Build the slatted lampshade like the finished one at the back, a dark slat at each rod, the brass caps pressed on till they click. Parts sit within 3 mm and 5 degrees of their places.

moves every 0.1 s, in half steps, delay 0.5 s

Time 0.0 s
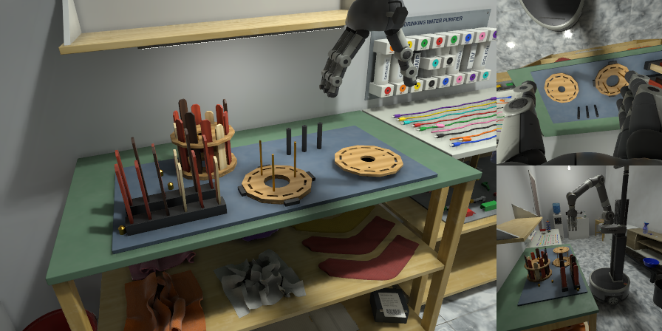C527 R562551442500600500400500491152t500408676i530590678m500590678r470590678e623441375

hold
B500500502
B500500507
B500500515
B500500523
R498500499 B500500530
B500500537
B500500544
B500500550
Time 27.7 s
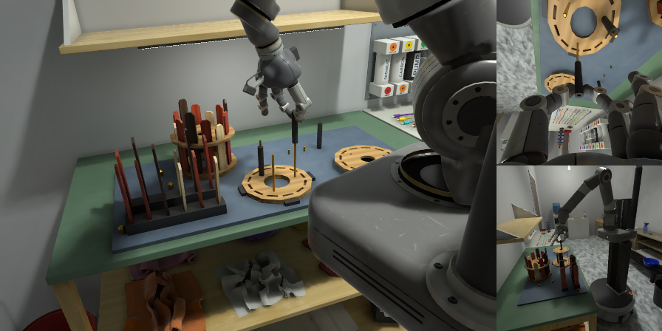C527 R524576469532591525445496583009t500482675i530595676m500514678r470600675e514451375

R500532498
R500560498502500502500
R500580498504500502500
R502586498
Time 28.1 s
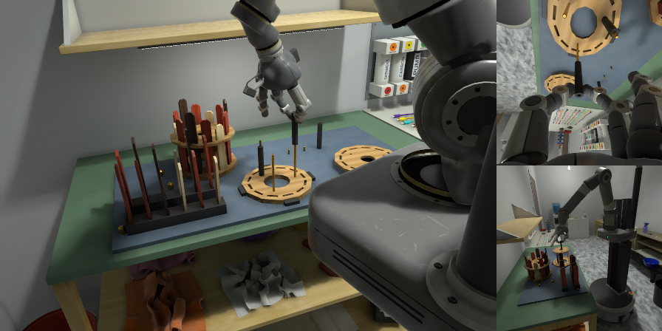C527 R524577469532591525445496583009t500482675i530595676m500514678r470600675e514451375

R500578500
R500554500
R500530498
R500512498
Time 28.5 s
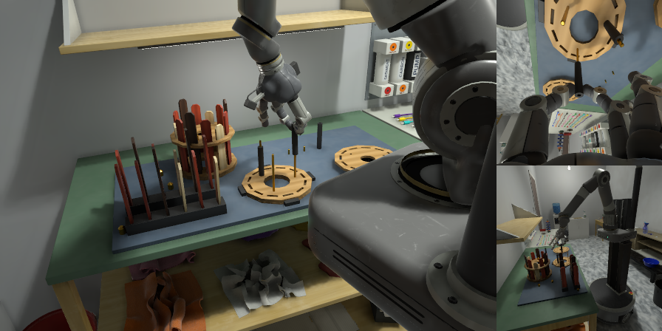C527 R524587468532591526445495583009t500482675i530595676m500514678r470600675e511454378

R500504500
hold
hold
R500500500t500506498m500491497
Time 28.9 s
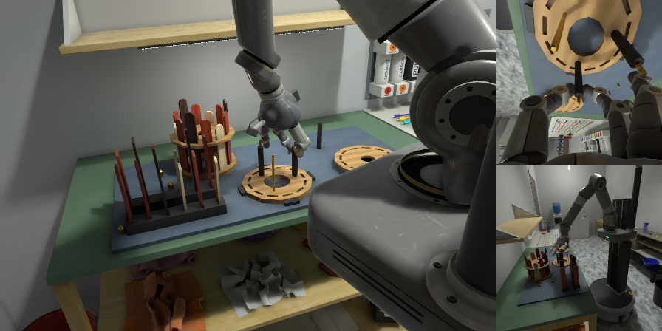C527 R524601468532591527445495583009t500482675i530595676m500514678r470600675e503463385

Rt500501500m500499500
R500498500t500498500m500501500
R500496500t500497500m500502500
R500486500t500496499m500503499
R500472500t500492500i500508496m500509500r500507496
R500450500t500490500i500517491m500512500r500514491
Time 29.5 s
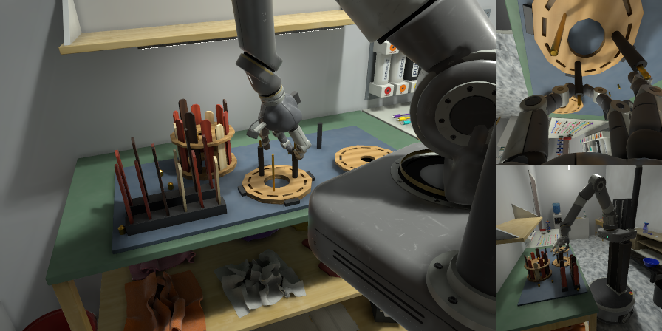C527 R524602468531591527445494583010t500482675i530595676m500515678r470599675e503464386

R504436502i500520488r500519487
R510438517500494500500i500519487r500517488e528472481
R520448537498486500500i500512490r500512491
R531462562498482498500i500509492r500507494
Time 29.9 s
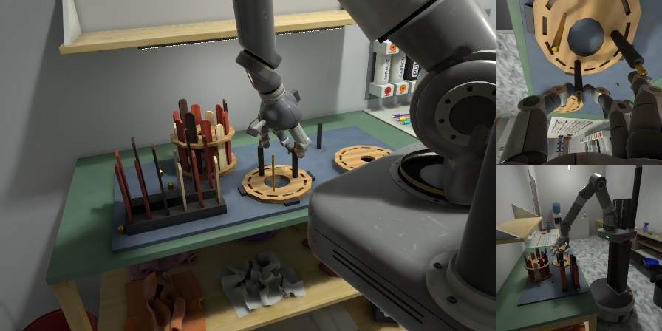C527 R524600468531591527445494583016t500478675i530595676m500518678r470600675e504463385

R542474584498480498500i500506495
R546488590498480500500
R546498592500480500500r500503497
R545506592502480500500r500504496
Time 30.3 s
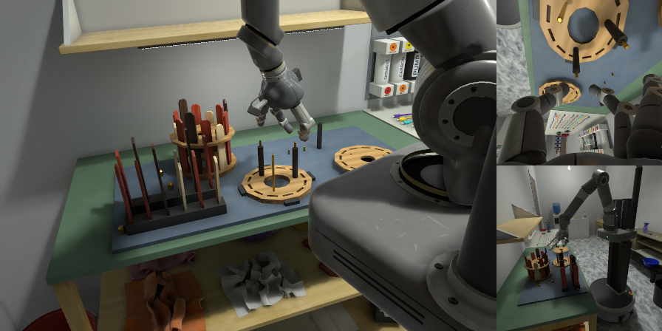C527 R526587471530591528442494581036t500470676i530617663m500529678r470619662e509456380

R546512590502480500500
R548520588500478500500
R546530586500476500500
R539540577502474502500
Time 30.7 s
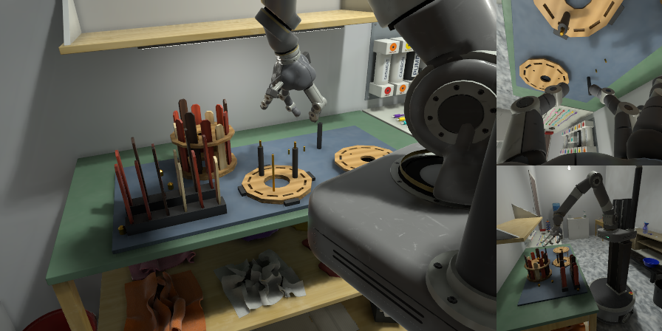C527 R535582489526592531430496571036t500469676i530625657m500529678r470621660e518455390

R531546562502474502500
R520544537502482500500
R506540515502490500500
R498528502
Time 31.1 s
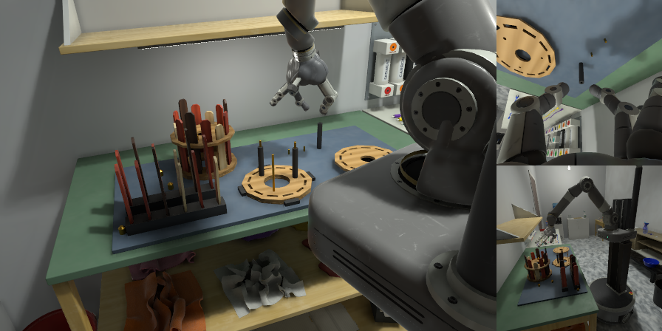C527 R545586509522592534419497559036t500469676i530625657m500529678r470622660e527461405

R498514498
R500506498
R500504500
hold
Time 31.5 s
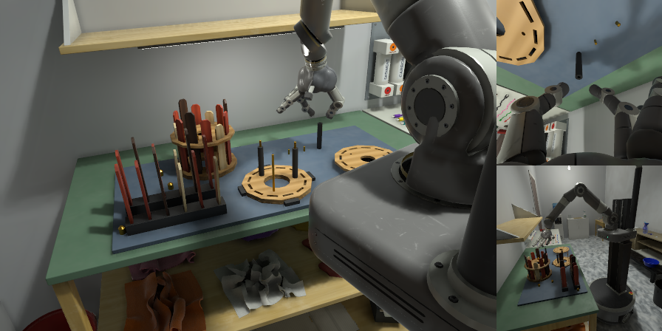C527 R551595521516592537411497546036t500469676i530625657m500529678r470622660e536468418

hold
hold
R500506500t500504500m500495500r500503497
R500514500
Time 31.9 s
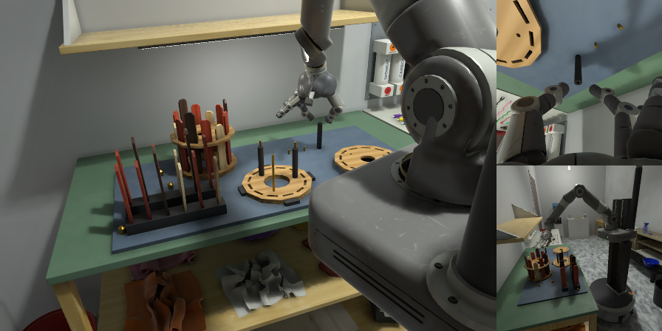C527 R551598521516591537411497545036t500469676i530625657m500529678r470622660e537470420

R500520500t500504500m500495500
R502522500t500504500m500495500
R502522500t500504500m500495500
R500518500t500504500m500495500
R498510498t500504501m500495500
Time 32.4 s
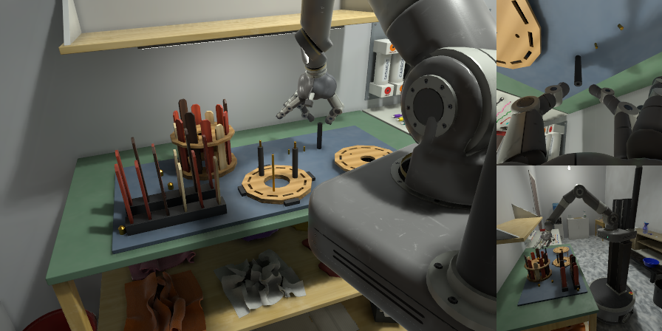C527 R551599521516591537411497545033t500470676i530625657m500527678r470621660e537471421

R498504498t500504501m500495500
R500502500t500504500m500495500
Rt500506500m500495500
Rt500501500m500499500
